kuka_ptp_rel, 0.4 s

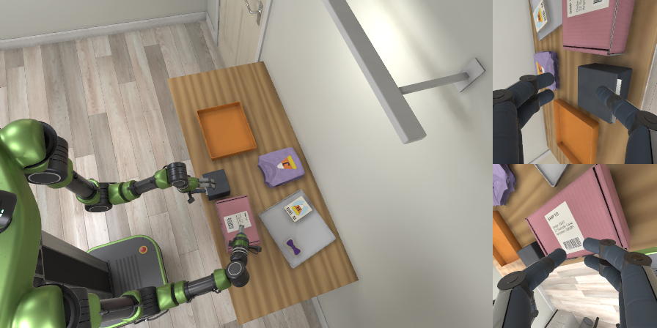R joints 2 15 90 63 -74 114, 631 -82 978, 21 44 -87, -38 -79 -49, 20, tips 0 -19 146, 12 18 147, -12 18 147. L joints -7 1 117 0 -110 -1, 562 158 986, 74 -11 -67, -66 10 -75, 50, tips 0 34 145, 12 -33 146, -12 -33 147. Torso joints 692. Base. Camera 413 -317 2368, 23 35 -91, 94 -32 12

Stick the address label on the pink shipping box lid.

R: PTP_REL {A1 3.29, A2 0.68, A3 1.23, A4 -0.74, A5 -4.25, A6 0.29}
R: GRIP(20.3)
L: GRIP(49.9)
